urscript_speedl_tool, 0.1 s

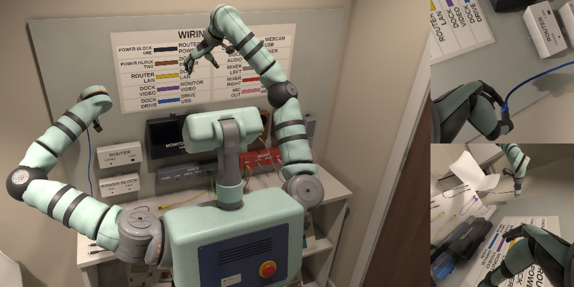R -41 301 1087, 13 84 53, -98 19 -6, 81, tips 13 -10 103, 18 89 104, 3 90 105. L -479 428 984, -88 46 12, -14 0 -99, 5, tips 14 -27 91, 16 -50 92, 5 -38 52. Base. Camera 921, 0 48 88, 100 -1 0

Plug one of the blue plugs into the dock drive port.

speedl(in_tool([0.000, 0.000, 0.000, 0.00, 0.00, 0.00]), a=5) # right
rq_move(0) # right
set_thumb([0.000, 0.000, 0.000]) # right
set_index([0.000, 0.000, 0.000]) # right
set_middle([0.000, 0.000, 0.000]) # right
speedl(in_tool([-0.141, -0.014, -0.053, 0.09, -0.16, -0.01]), a=5) # left
rq_move(255) # left
set_thumb([0.000, 0.000, 0.000]) # left
set_index([0.000, 0.000, 0.000]) # left
set_middle([0.000, 0.000, 0.000]) # left
set_base([0.000, 0.000, 0.00])
